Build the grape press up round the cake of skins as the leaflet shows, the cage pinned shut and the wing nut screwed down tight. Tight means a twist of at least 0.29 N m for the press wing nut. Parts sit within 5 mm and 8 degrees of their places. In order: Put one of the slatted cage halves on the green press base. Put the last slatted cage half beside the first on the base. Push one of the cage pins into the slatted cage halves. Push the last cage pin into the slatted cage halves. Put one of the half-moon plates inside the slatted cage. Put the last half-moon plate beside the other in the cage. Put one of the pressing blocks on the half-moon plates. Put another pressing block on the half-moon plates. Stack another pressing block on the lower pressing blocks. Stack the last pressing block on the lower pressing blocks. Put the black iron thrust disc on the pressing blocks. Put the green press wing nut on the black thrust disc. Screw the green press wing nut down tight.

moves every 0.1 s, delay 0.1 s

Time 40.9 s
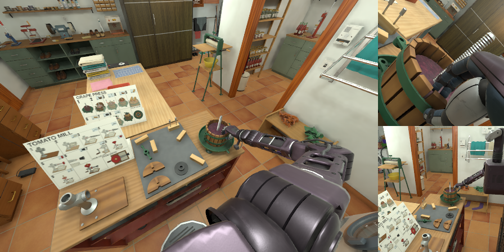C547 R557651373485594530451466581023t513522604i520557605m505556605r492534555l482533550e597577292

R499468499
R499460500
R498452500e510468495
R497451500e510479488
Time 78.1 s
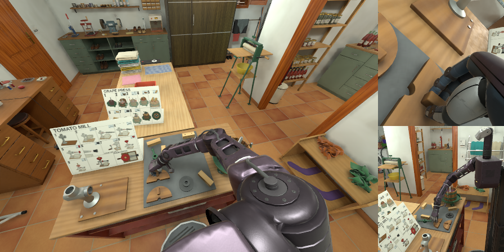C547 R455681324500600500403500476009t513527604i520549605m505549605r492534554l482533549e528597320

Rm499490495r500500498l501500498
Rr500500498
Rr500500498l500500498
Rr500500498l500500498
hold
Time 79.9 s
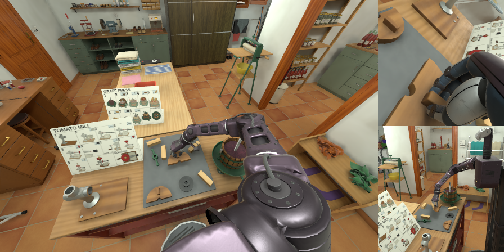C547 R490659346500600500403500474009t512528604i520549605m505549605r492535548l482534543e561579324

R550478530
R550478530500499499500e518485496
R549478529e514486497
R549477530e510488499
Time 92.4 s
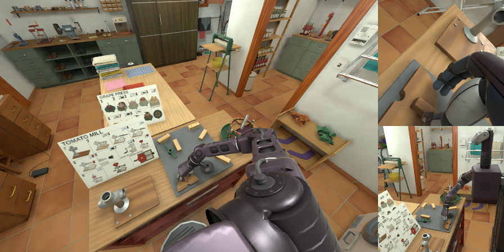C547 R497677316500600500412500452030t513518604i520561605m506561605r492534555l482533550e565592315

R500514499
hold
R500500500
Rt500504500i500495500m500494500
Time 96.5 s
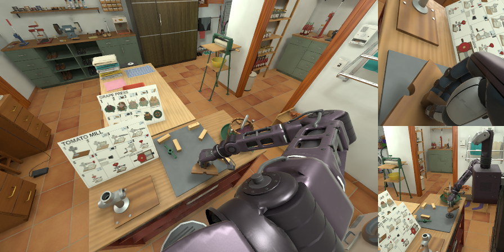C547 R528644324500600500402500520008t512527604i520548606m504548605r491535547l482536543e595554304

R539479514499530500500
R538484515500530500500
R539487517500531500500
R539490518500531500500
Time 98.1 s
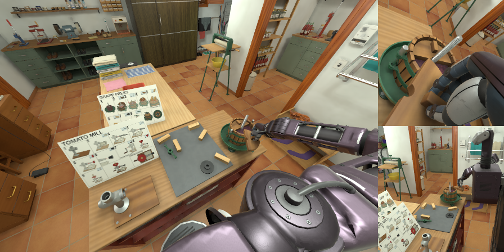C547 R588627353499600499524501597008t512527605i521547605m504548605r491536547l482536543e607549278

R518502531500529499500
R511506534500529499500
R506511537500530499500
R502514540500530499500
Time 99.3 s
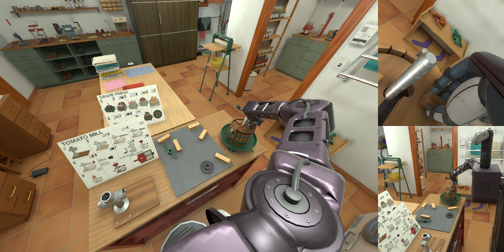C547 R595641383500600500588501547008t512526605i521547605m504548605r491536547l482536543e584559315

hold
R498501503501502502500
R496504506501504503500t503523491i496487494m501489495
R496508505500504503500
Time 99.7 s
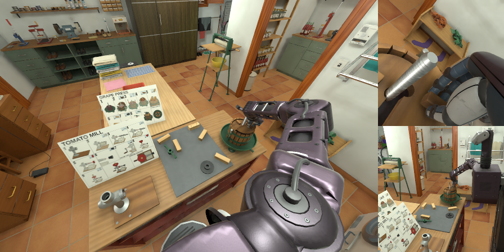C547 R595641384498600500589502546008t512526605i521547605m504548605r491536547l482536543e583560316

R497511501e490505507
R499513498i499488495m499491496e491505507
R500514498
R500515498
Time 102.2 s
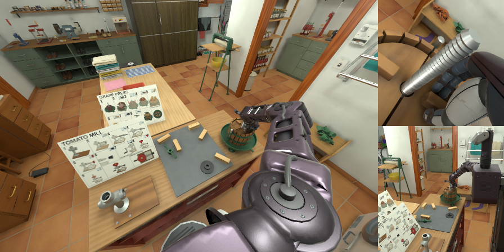C547 R594651385496600500590504544022t513522605i519556605m506556605r492534555l481534549e577565320

R498482498l501499501
R494475493500499500500t500490500i501510501m500510500
R488476485500497500500
R479484473500494499500
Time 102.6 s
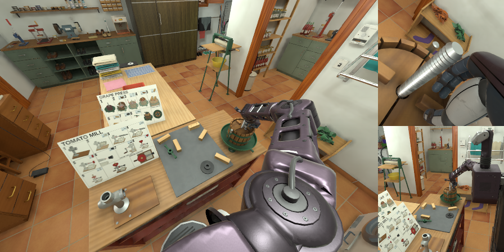C547 R592644382496600500589503545035t513516605i520563606m506563606r492534556l482533550e583560316

R469495461500492499500
R463506454500489499500
R461516453500486499500
R463527456500482499500
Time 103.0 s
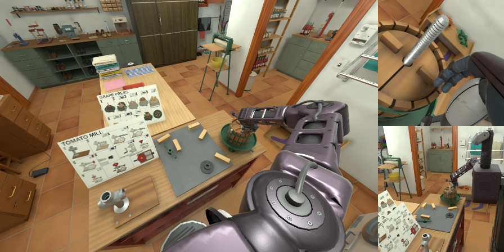C547 R580645366498600501582501558042t512512605i520566606m506566605r492534556l482533550e591557309

R465537461500479499500
R468544465499478499500
R470545467499478500500
R475542472500481500500
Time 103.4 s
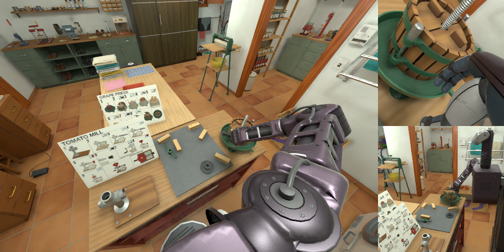C547 R569658354500600500564500576042t512512605i520566606m506566605r492534556l482533550e587563312

R483538481500487500500
R492528490500494500500
R497513496500498500500
hold
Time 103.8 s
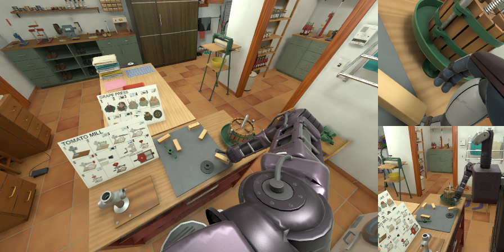C547 R563672347500600500551500586042t512512605i520566606m506566605r492534556l482533550e581570315

hold
R499499500
hold
R499505500
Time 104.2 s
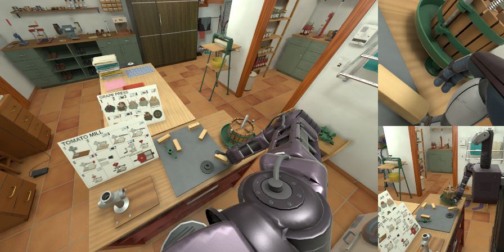C547 R563672347500600500551500586042t512512605i520566606m506566605r492534556l482533550e581570315

R498514501e494512501
R498521501e492517500
R499523500e490520500
R499518499
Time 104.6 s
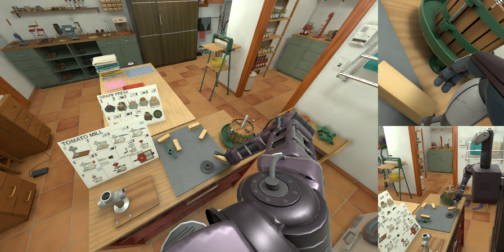C547 R563678347500600500551500586042t512512605i520566606m506566605r492534556l482533550e578576316

hold
hold
hold
Rt500506500i500494500m500495500
hold
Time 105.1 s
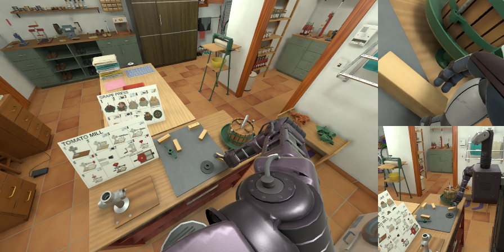C547 R562682347500600500551500586042t512512605i520566606m506566605r492534556l482533550e577578316

Rt500506500i500494500m500495500
Rt500505500i499493500m500494500
Rt500505500i500493500m500494500
Rt500505500i500493500m500494500
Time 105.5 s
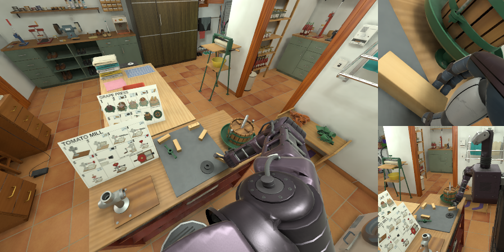C547 R562682347500600500551500586028t513518605i520559606m506559606r492534556l482533550e577578316

Rt500502499i500496499m500499499
Rt501511497i499493498m499496498r500500499
Rt502520494i498490496m499493496r500500497l500500498
Rt503526492i498488496m499490496l501500498
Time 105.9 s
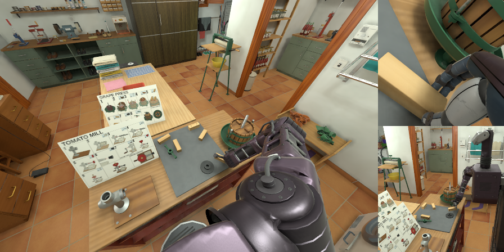C547 R562682347500600500551500586026t512518605i521556606m505557605r492534555l482533550e577578316

Rt503524493
Ri498487496r500500498l501500498
Rr500500498
Rr500500498l500500498
hold
R499498500r500500498l500500498
R500488500
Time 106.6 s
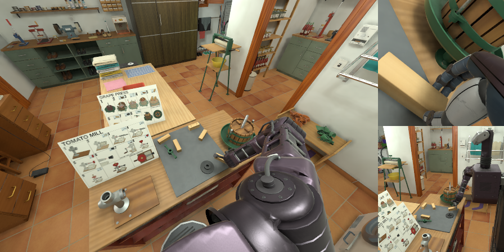C547 R562682347500600500551500586025t512519604i520556606m505557605r492533551l482533546e577577316

R501477501
R503466505500501500500m500491497r500501498l500501499
R506459509500502500500
R510451513500503500500
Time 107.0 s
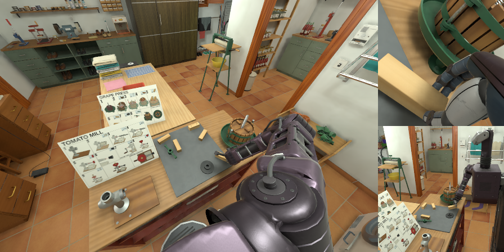C547 R563672349500600500552500585025t512519605i520556606m505557605r492534549l482534544e584569313

R513447516500504500500
R514445518500504500500
R515444520500505500500r500501499l500501499
R517448525500509500500
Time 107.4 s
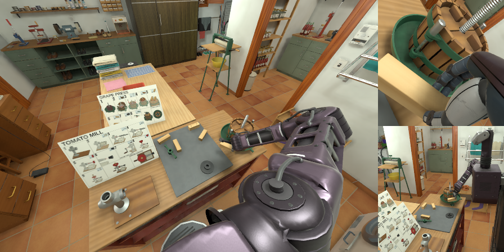C547 R569651355500600500556500583025t512519605i520556606m505557605r492534548l482534544e593557306

R521455531500514500500
R525470539500520500500
R526485544500524500500
R524498542500524500500t502524492r499501499
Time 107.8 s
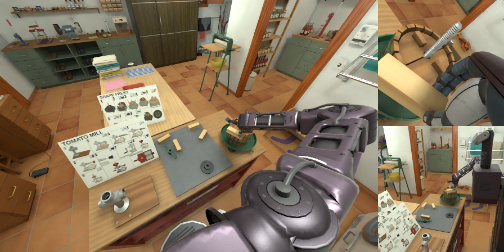C547 R578636369500600500573500568025t512519605i520556606m505557605r492535547l482535543e593556307

R521505535500521499500
R516512522501514499500
R510516511501507499500
R505513503
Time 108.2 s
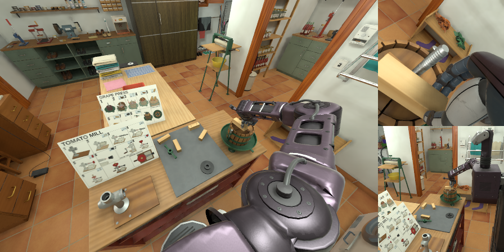C547 R586640381500600499588501548024t512520604i520556606m505557605r491536547l482535543e585561314

hold
hold
hold
R502504501502503501500
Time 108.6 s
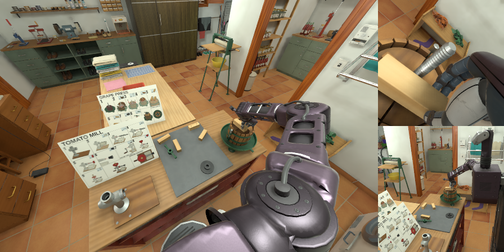C547 R587641382500600500588500548024t512520604i520556606m505557605r491536547l482535543e584561315

R504508502504505503500e496503504
R503513502e493504506
R501513500502502501500
R499509499
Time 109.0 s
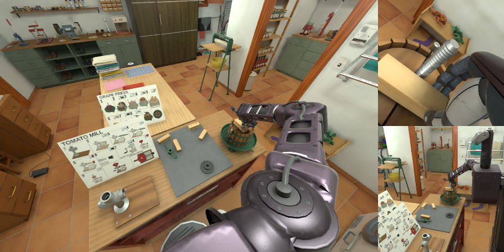C547 R588646383497600503590501543024t512520604i520556606m505557605r491536547l482535543e582563316

hold
hold
hold
hold
Rt503518495i499490497m500493498
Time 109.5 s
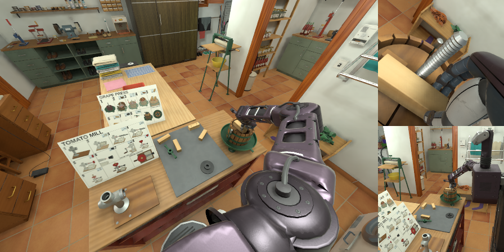C547 R588647383497600503590501543025t512520604i520556606m505557605r491536547l482535543e582563316

Rt501506499i500497499m500498499
Rt500499500i500501500m500501500
Rt500497500i500503500m500503500
Rt500495500i499505500m500505500
Ri500506500m500506500r500500503l500499503
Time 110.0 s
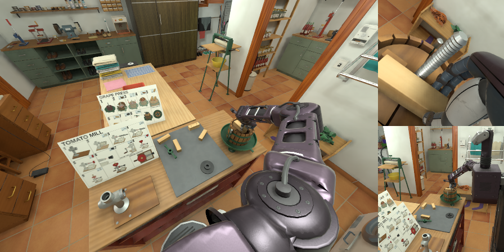C547 R588647383497600503590501543030t512517605i520559606m505559605r491536547l482535543e582563316

Rt500498500i500504500m500503500r500499503
R499500499r500498506l501498505
Rt501501500r500499503l500500503
hold
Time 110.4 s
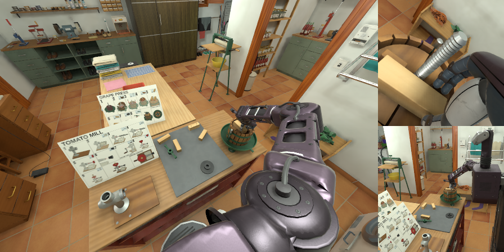C547 R588647383497600504590501543036t512515604i520564606m505563605r491534552l482533547e582563317

Rr500500502l500500501
Rl500500501
hold
Rr500500502l501500501
R498493498t500497500i500503500m500503500
R495483497500499500500
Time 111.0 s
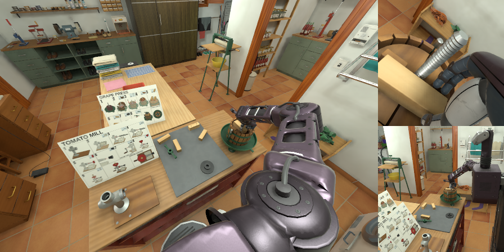C547 R588647383497600503590501543036t513515605i520564606m505563605r491534554l482534549e582563316

R484477494500496500500
R469478489499493500500l500499501
R454483488499489499500
R445489491499484499500
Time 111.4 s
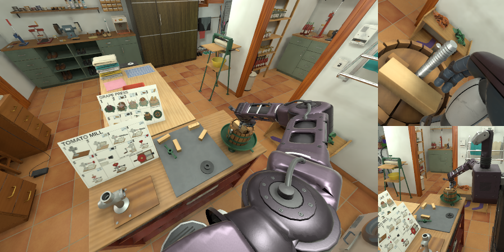C547 R580639380497600503587501549041t513512605i520566606m505566605r491534555l482533550e585559314

R438493498500478500500
R436495504499474500500
R437496508499473500500
R437497510499473500500e478504517
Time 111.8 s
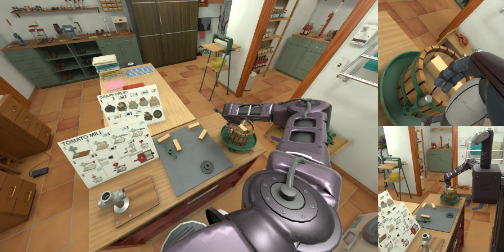C547 R553636380498600501565501576041t513512605i520566606m505566605r491534555l482533550e581561318

R438497510500473500500e477502517
R437497510500472500500
R437497510500472500500
R437496511500472500500
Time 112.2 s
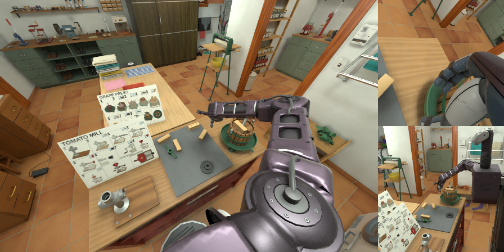C547 R528635384498600500532501595041t513512605i520566606m505566605r491534555l482533550e571562324

R437496510500473500500
R438497510501473500500
R438497509501473500500e464501514
R439496509501473500500
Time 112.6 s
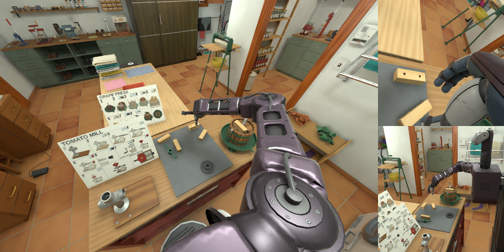C547 R507634388499600499499501600041t513512605i520566606m505566605r491534555l482533550e558563330

R438496510500473500500
R438497510500472500500
R439496509501473500500
R440496509501474500500
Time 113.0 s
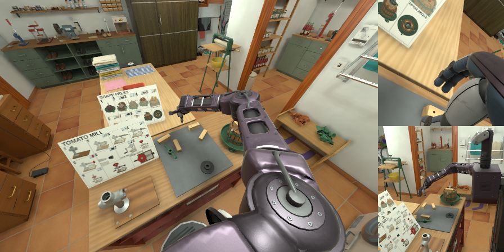C547 R482633392500600499462501593041t513512605i520566606m505566605r491534555l482533550e540565334

R447496508501477500500
R460497506501482500500
R476498503501489501500
R490499500
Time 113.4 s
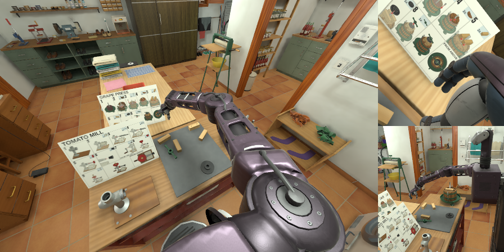C547 R463632395500600500436501577041t513512605i520566606m505566605r491534555l482533550e524568333

R498499499500499500500
hold
hold
hold
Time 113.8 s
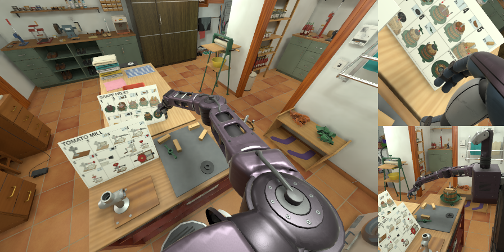C547 R462632395500600499435501576041t513512605i520566606m505566605r491534555l482533550e522568332

R500503498e501501501
R500508498e501507501
R501515499e501515500
R500521499e500522500
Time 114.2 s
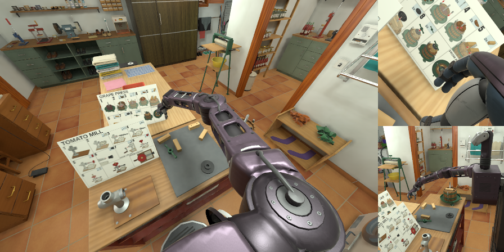C547 R462632395500600499436501576041t513512605i520566606m505566605r491534555l482533550e522567333

R500526498e499527499
R499529498e498528498
R500526498e499526499
R500523498e500524500
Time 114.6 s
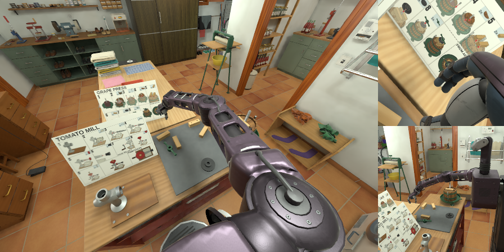C547 R462634395500600499435501576041t513512605i520566606m505566605r491534555l482533550e521570332

R500521498e501523500
R500522499e500523500
R500521499e500523500
R499521499e501523500
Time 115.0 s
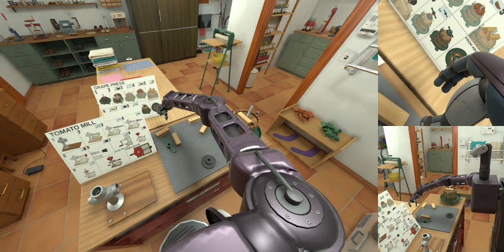C547 R462634395500600499436501576041t513512605i520566606m505566605r491534555l482533550e521570332

R499522498e501523500
R500524498e500525500
R500523498e501524500
R500524499e500525500
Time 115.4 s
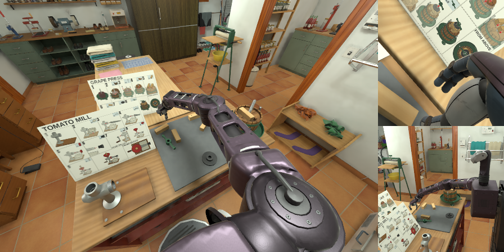C547 R462634395500600499436501576041t513512605i520566606m505566605r491534555l482533550e521570332

R500522499e501523500
R500517499e503521501
R500510498e503514501
R500504498
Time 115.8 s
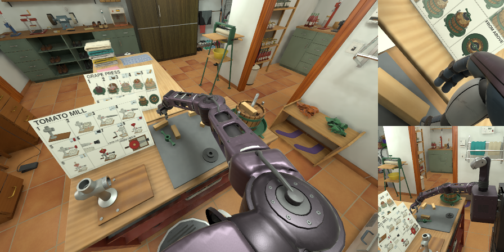C547 R462632395500600499436501577041t513512605i520566606m505566605r491534555l482533550e522568333

hold
hold
hold
hold
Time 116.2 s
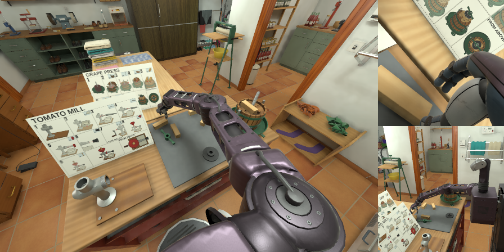C547 R462632395500600499436501576041t513512605i520566606m505566605r491534555l482533550e522568333

R500509499501500500500
R500518499
R500523498
R499521498
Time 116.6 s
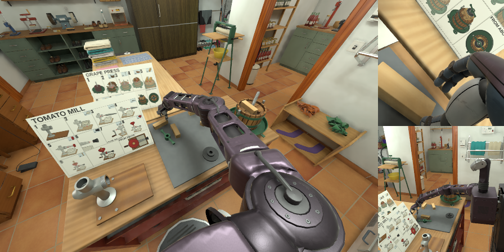C547 R462638395500600500435500576041t513512605i520566606m505566605r491534555l482533550e520572331

R500513499
R500505499
hold
Rt500505500i500495500m500495500
